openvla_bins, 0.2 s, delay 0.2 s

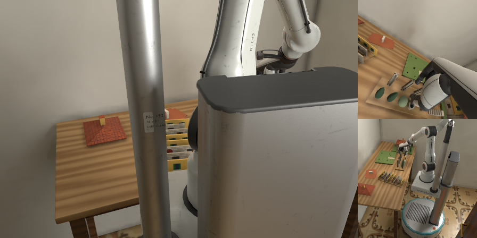R 314 -71 1078, 3 89 46, -17 -45 88, 21, tips 21 36 176, 21 95 178, 9 62 106, -14 57 94, -30 55 85. Base. Camera 621, -3 -89 -46

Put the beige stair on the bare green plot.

129 128 128 128 128 128 39 128 128 128 128 128 128 128 128 128 128 128 128 128 128 128 122 93 133
